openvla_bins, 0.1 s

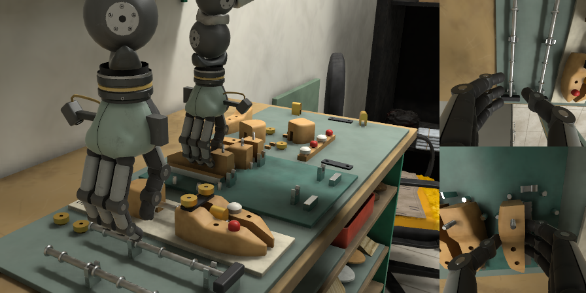R -24 16 1006, -2 94 34, -53 27 -80, 30, tips 0 -25 144, 23 23 146, 0 23 146, -23 23 147. L -104 82 596, 0 94 34, 56 -28 78, 26, tips 0 23 145, 23 -21 147, 0 -21 147, -23 -21 147. Base. Camera 1320, 1 -94 -34

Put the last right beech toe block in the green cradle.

128 130 129 128 128 128 31 128 128 128 128 128 128 128 128 128 128 128 128 128 128 128 128 128 128 53 128 128 128 128 128 128 128 128 128 128 128 128 128 128 128
